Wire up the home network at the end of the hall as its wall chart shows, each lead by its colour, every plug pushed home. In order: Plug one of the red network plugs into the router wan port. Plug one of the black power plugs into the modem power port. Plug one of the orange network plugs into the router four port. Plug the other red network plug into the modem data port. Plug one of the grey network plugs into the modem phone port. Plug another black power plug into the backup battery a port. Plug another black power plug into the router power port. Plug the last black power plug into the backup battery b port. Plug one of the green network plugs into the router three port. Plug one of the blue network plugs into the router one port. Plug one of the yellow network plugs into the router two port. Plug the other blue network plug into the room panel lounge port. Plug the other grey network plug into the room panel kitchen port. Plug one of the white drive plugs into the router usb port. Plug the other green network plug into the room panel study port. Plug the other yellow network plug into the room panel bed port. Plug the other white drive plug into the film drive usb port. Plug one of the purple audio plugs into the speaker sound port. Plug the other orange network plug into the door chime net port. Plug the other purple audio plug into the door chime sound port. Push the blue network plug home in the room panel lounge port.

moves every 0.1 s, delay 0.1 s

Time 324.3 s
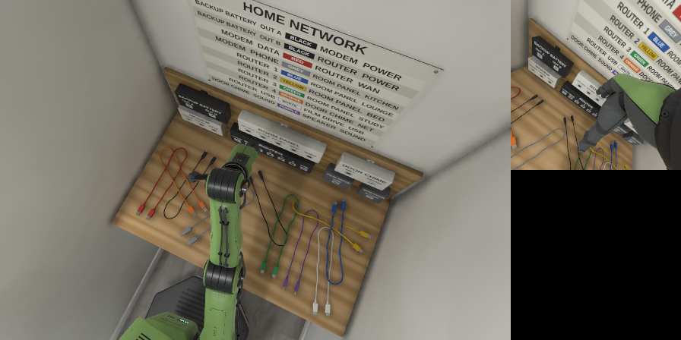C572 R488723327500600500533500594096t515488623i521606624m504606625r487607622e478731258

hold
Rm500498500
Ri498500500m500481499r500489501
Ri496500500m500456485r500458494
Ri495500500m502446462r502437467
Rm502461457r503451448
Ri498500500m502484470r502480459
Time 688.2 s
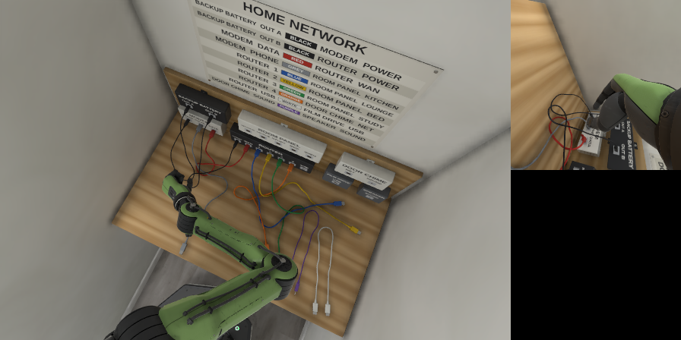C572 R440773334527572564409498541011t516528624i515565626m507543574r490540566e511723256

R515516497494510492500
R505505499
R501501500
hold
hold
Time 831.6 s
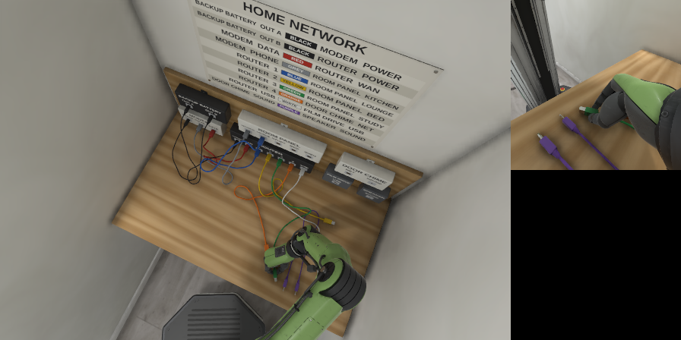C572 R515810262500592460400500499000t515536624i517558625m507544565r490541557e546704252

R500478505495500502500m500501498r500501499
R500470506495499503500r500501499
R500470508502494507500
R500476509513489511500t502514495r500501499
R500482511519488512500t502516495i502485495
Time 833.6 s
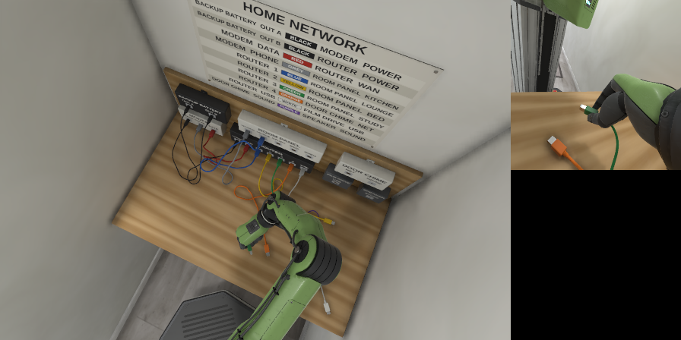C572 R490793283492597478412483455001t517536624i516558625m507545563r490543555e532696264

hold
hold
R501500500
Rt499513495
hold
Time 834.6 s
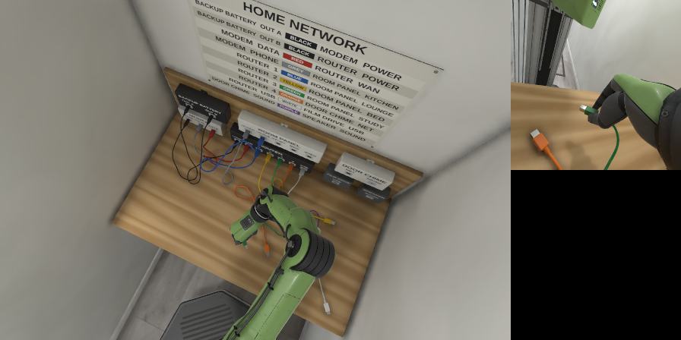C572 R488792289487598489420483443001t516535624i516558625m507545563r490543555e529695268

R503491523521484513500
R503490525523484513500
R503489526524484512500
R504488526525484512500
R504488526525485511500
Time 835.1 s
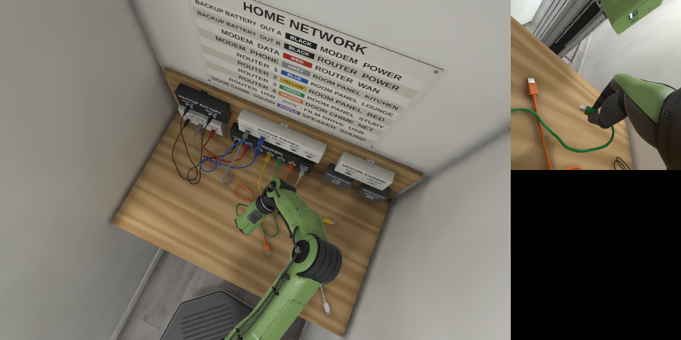C572 R489786303463590522443497418001t516536624i516558625m507545563r490543555e532694264

R505488526526485510500
R506488527527485509500
R508488527527486508500
R509487527528487507500
R510487526529487506500
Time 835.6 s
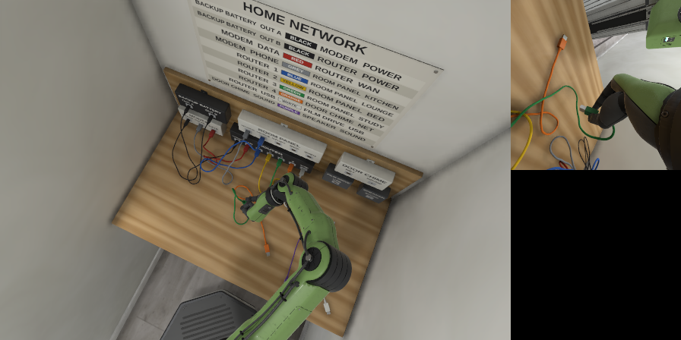C572 R491779317443568546462528412001t516536624i516558625m507545563r490543555e536694261

R511487526529487504500
R512486525529488503500
R514487524530489502500
R516487524530489501500
R519488523530490499500
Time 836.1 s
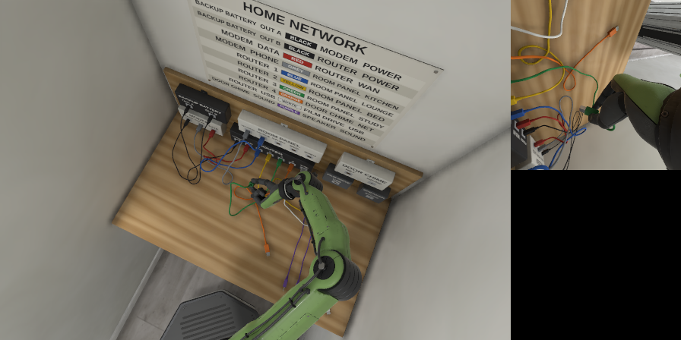C572 R497771330427534559478570432001t516536624i516558625m507545563r490543555e543697256

R520488522530491497500
R522489520531492495500
R523491519530494493500
R520495521525501492500
R516500523518508493500t502513496i502487495
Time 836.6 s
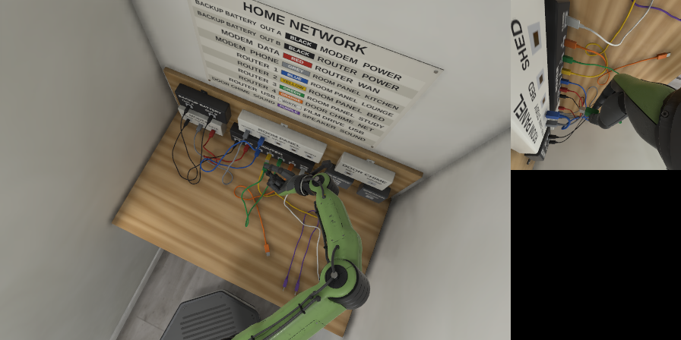C572 R509764341420508559492597476001t515536624i516558625m507545563r490543555e549703252

R509502521510512494500t502514495i502485494
R504503518503513495500t503517494i503482493
R501502513500511497500t503520493i504480492
R500502509500508498500t502513496i502487495m500500499
R500501505500505499500
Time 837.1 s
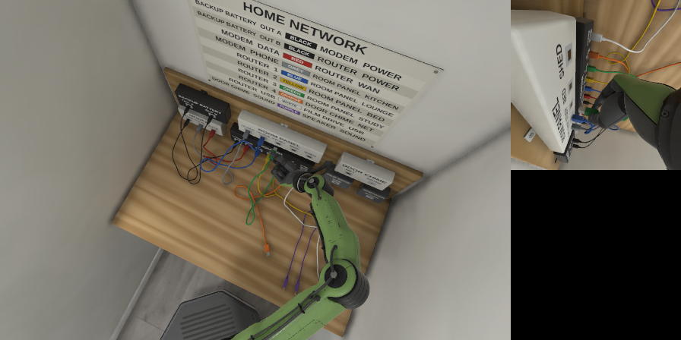C572 R513765351434507575498599490001t515536624i519558625m507545563r490543555e548703252

R500500502t503513496
hold
hold
hold
hold
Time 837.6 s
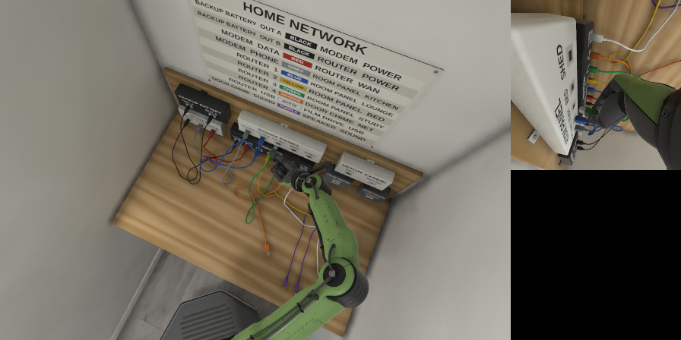C572 R513765352436507576498599489001t515535624i516558625m507545562r490543555e548702253

R499500500
hold
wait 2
R502503503503501497500
R504505506505503495500
hold
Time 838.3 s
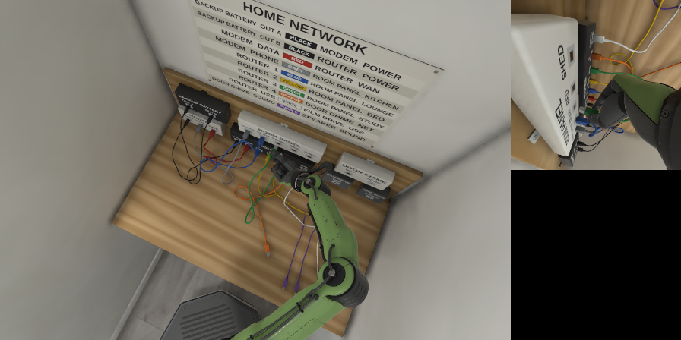C572 R513766353437507577501600492001t515535624i516558625m507545562r490543555e547702253

R501501502501501499500
hold
hold
R500500501501500499500
R501499503501499498500
R501499504500500497500
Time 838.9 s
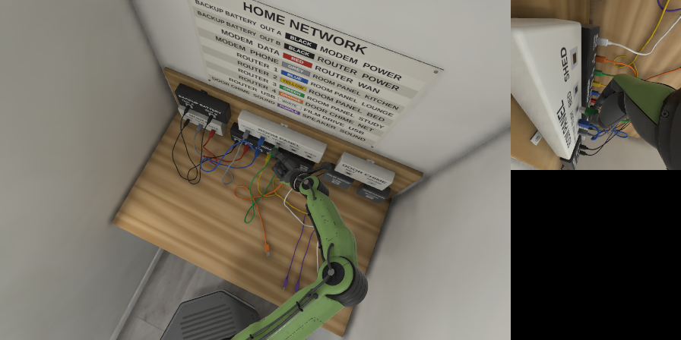C572 R514767354438507578504600494001t515535624i516558625m507545562r490543555e547702253

R501499505500502498500
R500499504500503499500t504514496i502488496
R501500504500503499500
hold
Rt504516494i503485494
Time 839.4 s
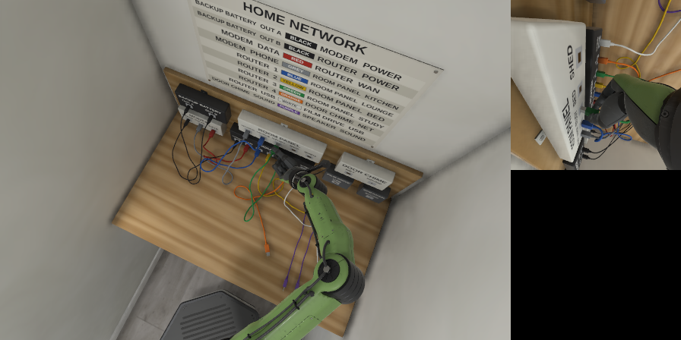C572 R515766356441509580507600494001t515536624i516558625m507545562r490543555e545701255

Rt504519493i503481493
Rt505522491i504479491
Rt505524490i504476489
Rt506525489i505475488
Rt506527488i505472486
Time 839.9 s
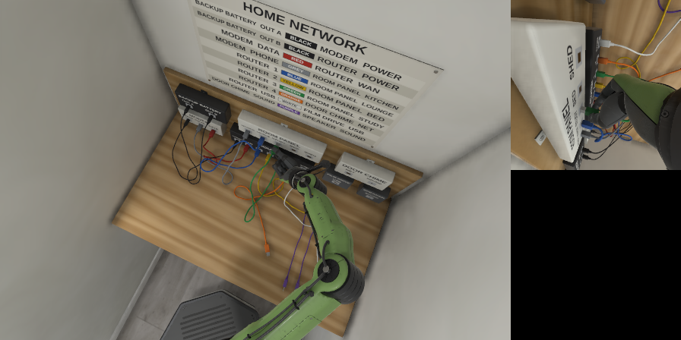C572 R515766356441509580507600494000t516537624i518558625m507545562r490543555e545701255

Ri504472486
R501500502500500500500
hold
R502499503
R504498504
R505497505500501500500
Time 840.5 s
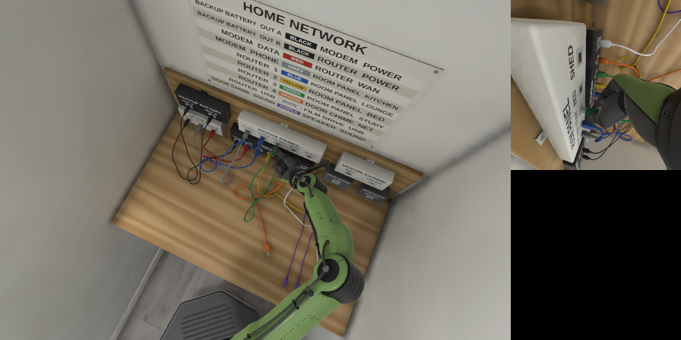C572 R515766356441509580507600494000t516536624i516558625m507545562r490543555e545700255

R505498506500502499500
R504498506
R503499505
hold
hold
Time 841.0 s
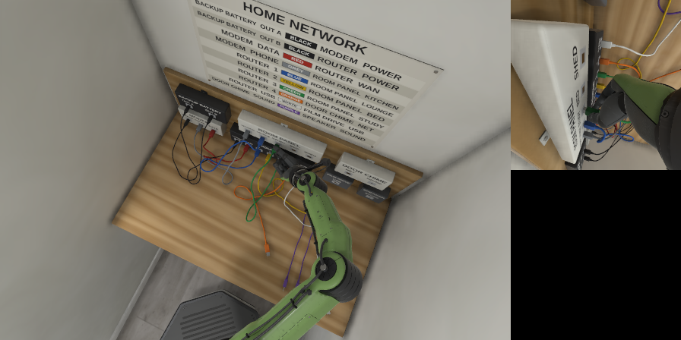C572 R515766357442510581508599493000t516537624i516558625m507545562r490543555e544700256

R505497505
R507496506500502500500
R507496508
R507496509501503499500
hold
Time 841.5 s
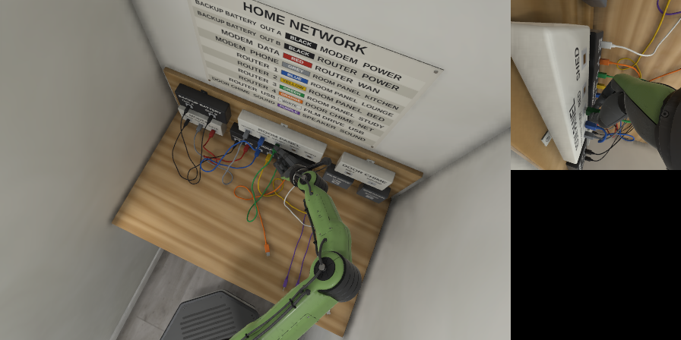C572 R516766358443511581508599492000t515538623i516559625m507545562r490543555e543700256

Rt504526488
hold
hold
hold
R504495504t503517493i504480492
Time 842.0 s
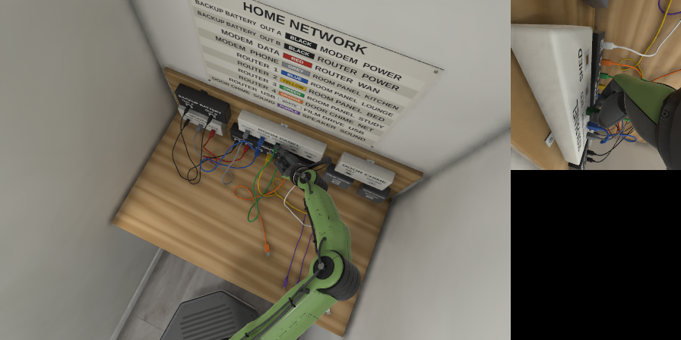C572 R516766358443511582508599492000t514539623i515560626m507545562r490543555e543700257

R504495504501501500500t501504499i501495499
R504495504t500498500i500501500
Rt500496500i499500499
Rt501495500i500500499
R500498500t500493501i500501499m500500501r500500501
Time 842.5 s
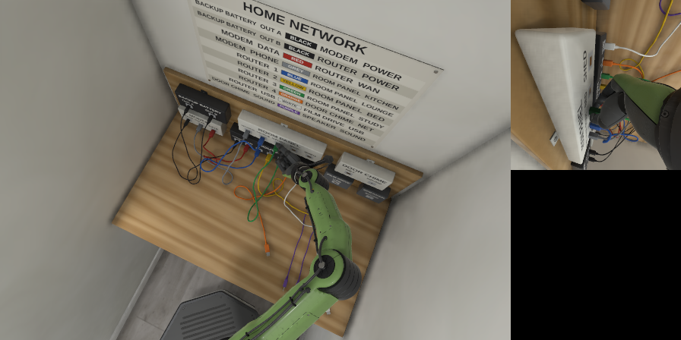C572 R518765359444511582508599492003t514537623i515566626m507545562r490543555e543699257

Rt500494501m500497504r500499505
Rt501495501m500499507r500499506
R500500500m499501508r500499505
R500500499i501498499m499501506r500499505
R503499494500497503500t500499500i500497499m500500505r500499504
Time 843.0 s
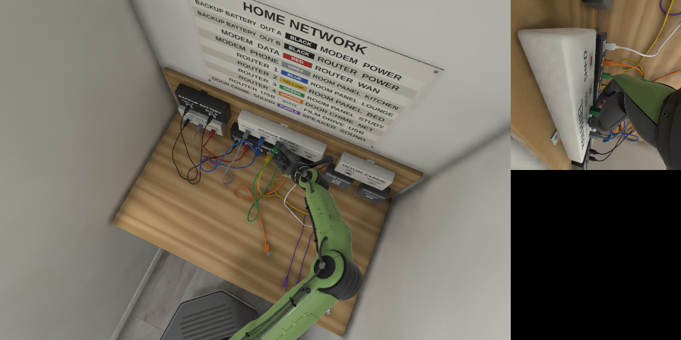C572 R518764359444510582508599493011t515529624i515568626m506544570r490542562e543699256

R506499487501494506500i500497499m500500502r500499503
R508499480501490509500m500500502r500499502
R509499476500487511500i500496499
R510499473498484512500i500499500
R510498470496482511500i500500501
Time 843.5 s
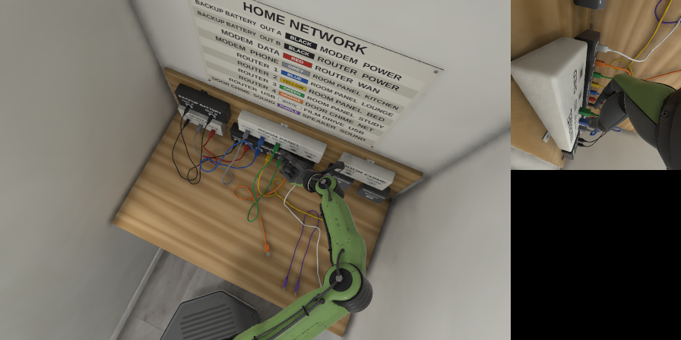C572 R521763348429500570493599492010t515529624i515565625m506543574r490540566e553709248

R512497464495480511500
R510494463494482511500
R494486482491493509500
R475476507488507505500
R463471523488518503500
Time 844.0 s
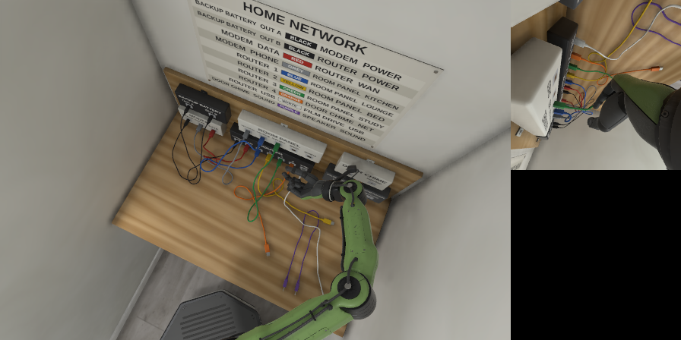C572 R520757338418496558478595476011t515529624i515565626m506543574r490540566e554711246

R461471527489524503500
R466476523492524505500
R472482517494523506500
R479487513496520506500
R484489508498517505500
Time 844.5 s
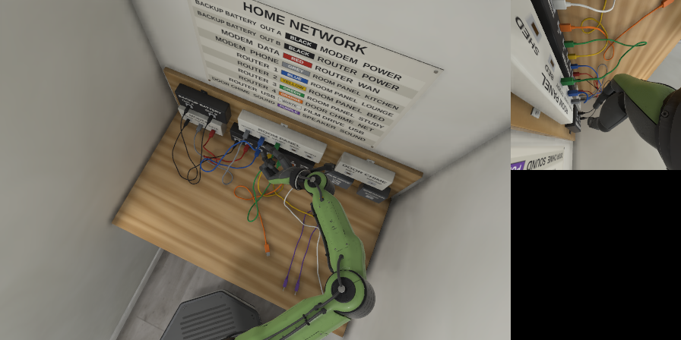C572 R506746349445500584462589475011t515529624i515565626m506543574r490540566e550700247

R486493505499515506500
R489494503500515506500
R491495502500515506500
R492495500501514506500
R493498498501513507500
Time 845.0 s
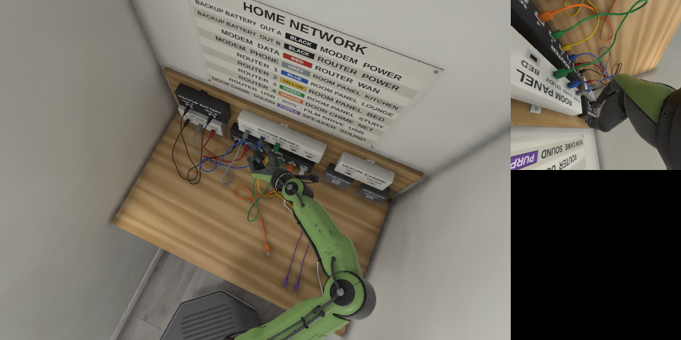C572 R500743352471497596447584487011t515529624i515565626m506543574r490540566e549694246

R494499497501513507500
R496500496502513507500
R497500495503512506500
R499501494503512506500
R500502492503513507500
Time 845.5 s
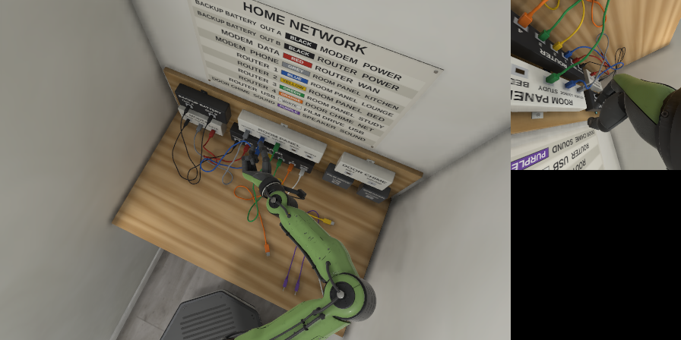C572 R499743350498491600435576505011t515529624i515565626m506543574r490540566e549694245

R502502491503512506500
R503503491503510505500
R503504490503510504500
R504505488503511504500
R509509479504516506500
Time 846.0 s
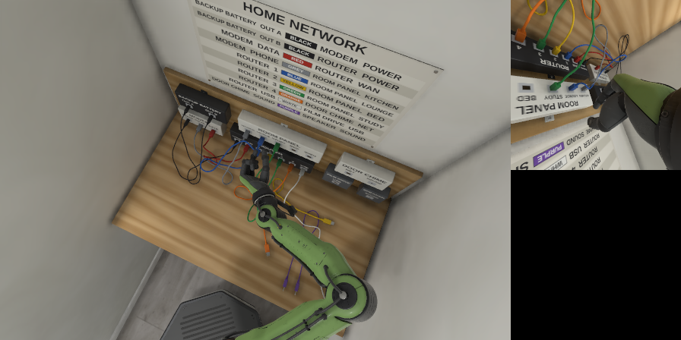C572 R502744344519486597431569523011t515529624i515565626m506543574r490540566e550697245

R516512469506522507500
R520513464506523505500
R519511467504520503500
R512507479502512502500
hold
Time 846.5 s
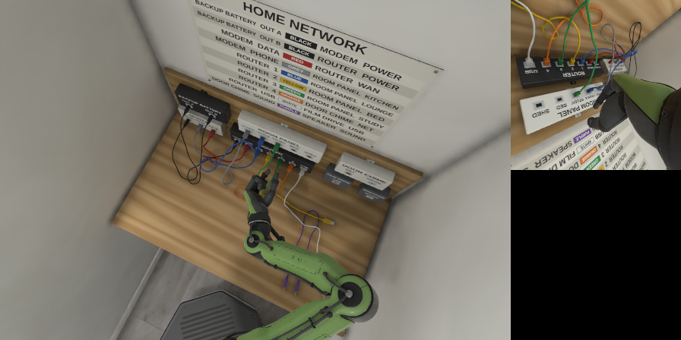C572 R511750329550482585438561550011t515529624i515565626m506543574r490540566e554705244

hold
hold
hold
hold
B504500498
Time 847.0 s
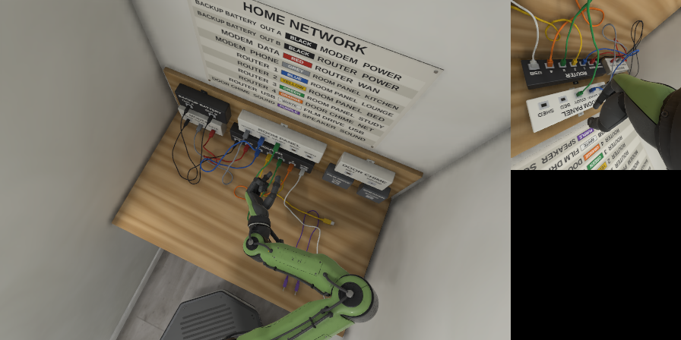C572 R511750328552482584438560551011t515529624i515565626m506543574r490540566e554706244

B516500493
B532500486
B545499481
B549499478
R501500501500501500500 B543499481
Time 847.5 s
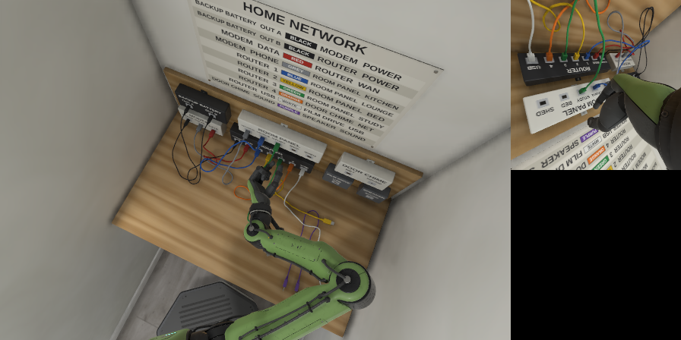C572 R515750342556482581441560554011t515529624i515565626m506543574r490540566e553706255

R500499498 B530500487
B514500494
hold
hold
hold
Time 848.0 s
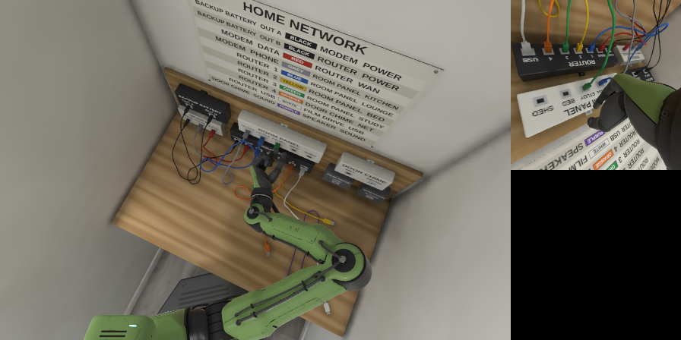C572 R517749347559482579443560556011t515529624i515565626m506543574r490540566e552704261

hold
hold
hold
hold
R507499493502505503500
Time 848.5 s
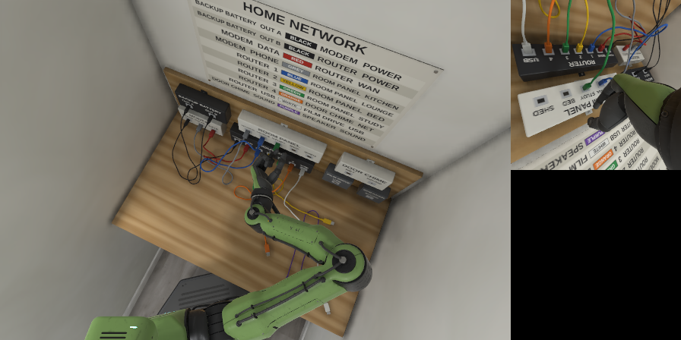C572 R517750347559482579443560556011t515529624i515565626m506543574r490540566e552704261

R514499486505510507500
R522499481507516511500
R528499478509520513500
R530502476510523515500
R532508474510524517500
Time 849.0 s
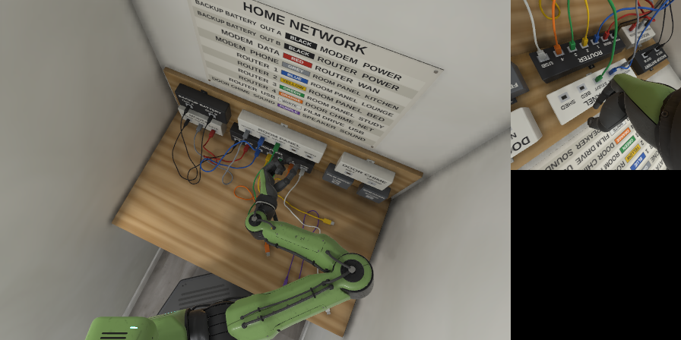C572 R528750338579487560451543575011t515529624i515565626m506543574r490540566e557715256

R532514474509525518500
R530520474509524520500
R527526475509524520500
R524530477508524520500
R521534479508524519500
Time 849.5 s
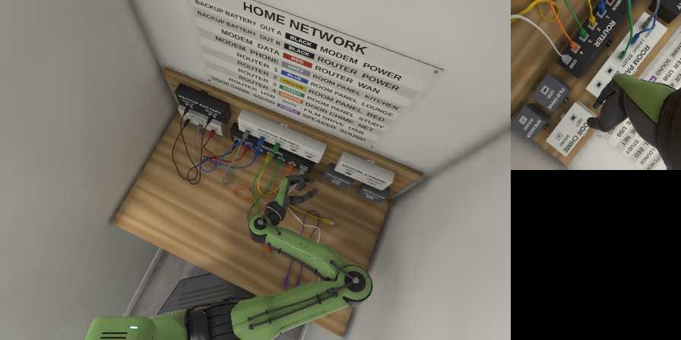C572 R545763322598516515483514598011t515529624i515565626m506543574r490540566e560740249

R519539479509524519500
R518543480509524519500
R515547481508525519500
R513549482508524517500
R511548484507523515500
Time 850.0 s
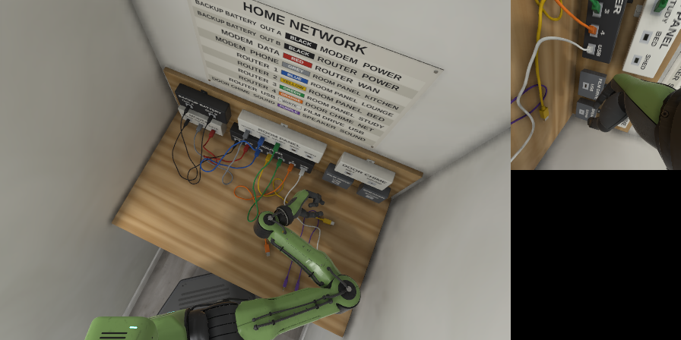C572 R553788310584549478525500597011t515529624i515565626m506543574r490540566e557761243

R511542487505518511500
R510533492502512507500
R509524495500506503500
R506517496500503502500
R503509497
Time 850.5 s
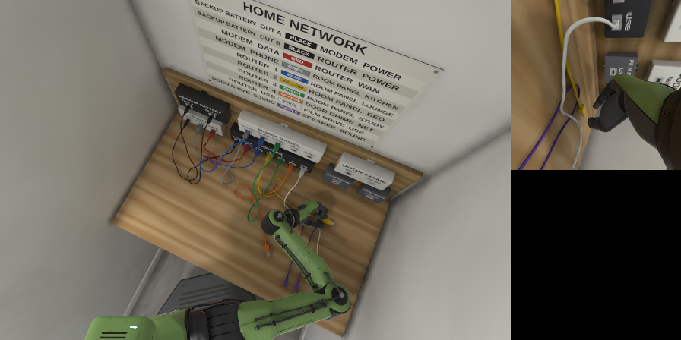C572 R558804305572559464544500590011t515529624i515565626m506543574r490540566e554769240

hold
hold
hold
R500502506500495500500
R501505510500492500500
R503507507500494500500
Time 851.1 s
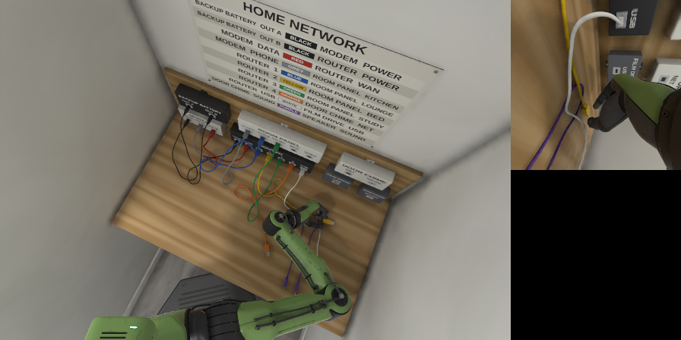C572 R558806306573560466543500590011t515529624i515565626m506543574r490540566e554769239

R503508502
R503509499500499501500
R503509498
R503507499
R502504499
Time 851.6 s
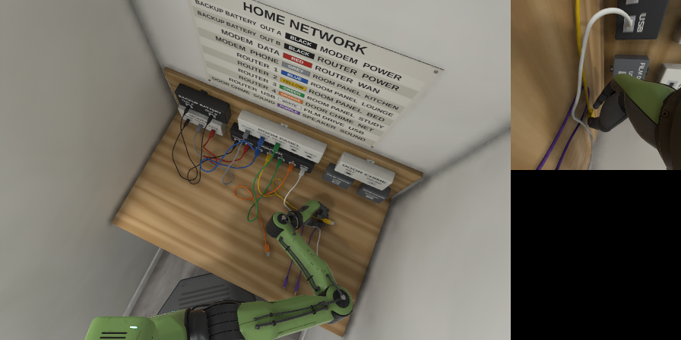C572 R560810307574560470537501593011t515529624i515565626m506543574r490540566e555768237

R501502500
hold
hold
Rt500503500i500495500
Rt500504500i500494500
Ri500494500
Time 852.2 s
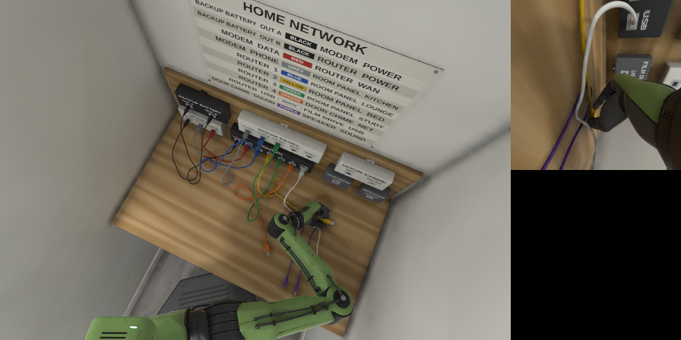C572 R561812307574561470537501593008t515530624i515563626m506543574r490540566e555768237

Rt500504501i501494500
Rt500504499i501493498
Rt502515494i503483493m500500498r500501498
Rt503526489i505474488m500500497r500500497
Rt503529488i505474487m500500497r500500497
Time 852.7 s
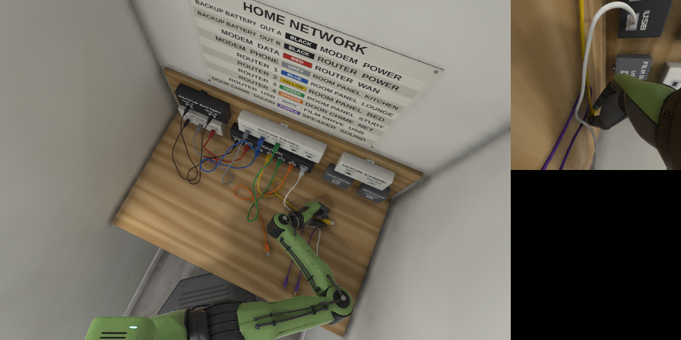C572 R561812307574561470537501593003t515532624i516557625m506544573r490541565e555768237

Rt503529488i505473487m500500497r500500497
Rt504529488m500500497r500500497
Rm500500497r500500497
Rm500500497r500500497
hold
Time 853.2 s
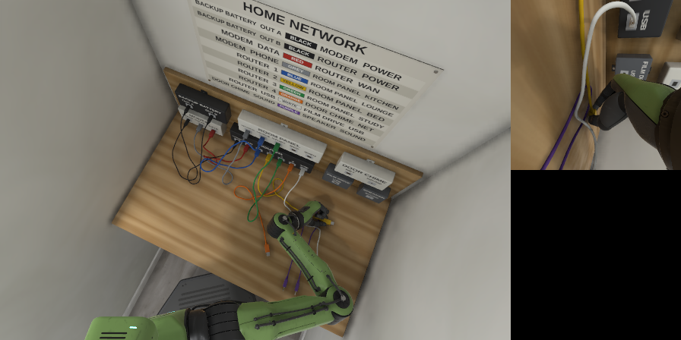C572 R561812307574561470537500593002t514533624i517558625m506544569r490540560e555767237

Rm500500497r500501497
R499495500500500499500
R497489501500500498500t505528488m500500497
R494482502499501498500m500501498r500501499
R492479504499500498500
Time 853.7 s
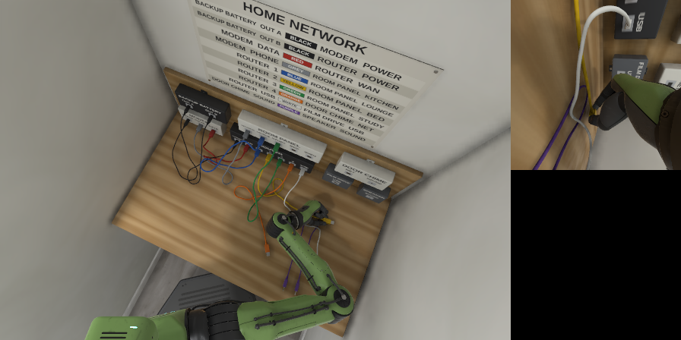C572 R559807307575559470538500593003t515533624i517558625m506544564r490542556e555767238

R491479508500496498500
R491482511500493498500
R494489508
R497495503500498500500
hold
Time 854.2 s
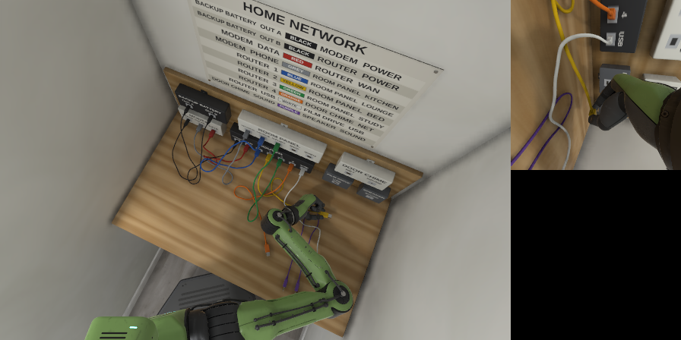C572 R556800311578557474531500595003t515533624i517558625m506545563r490542556e555767241

R500500500
hold
R500498500
R500494500e500494500
R500490500e500489500
R500486499t506528488m500500499r500501500e500485499
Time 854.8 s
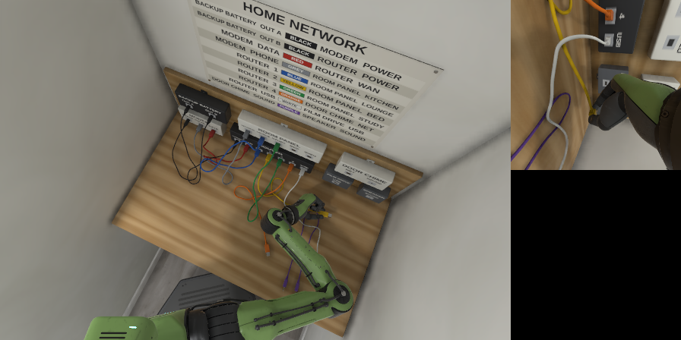C572 R556798311578557475531500595003t515533624i517558625m506545563r490542556e555766241

R500482499e500482500
R500478500e500478500
R500475500e500477501
R500472500e500476501
R500472499e501476501
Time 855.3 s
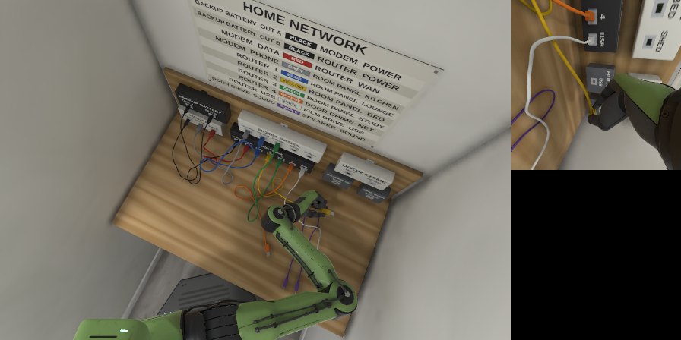C572 R556786311578557475531500595003t516533624i517558625m506545562r490543556e555753241

R500474499e501476501
R501475500e500477501
R501476500e500477500
R501477499e500477500
R500476499e500477500
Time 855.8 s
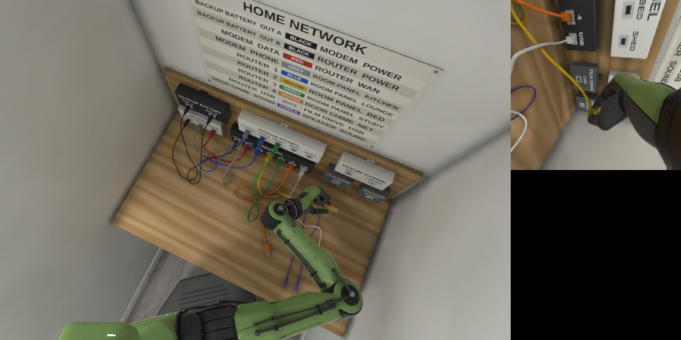C572 R556774311578557474531499595003t516533624i517558625m506545562r490543556e555743241

R500475500e500477501
R500475500e500477501
R501477499e500477500
R501477499e500477500
R501477499e500477500
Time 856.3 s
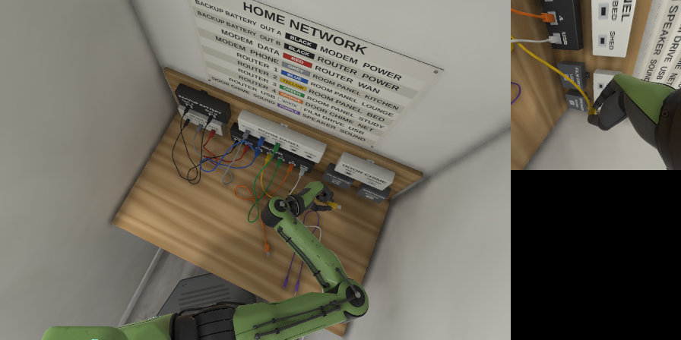C572 R556761311578557474531499595003t516533624i517558625m506545562r490543556e555730241

R500476500e500477500
R500476500e500477500
R500475499e500477501
R500476499e500477500
R500477499e500477500
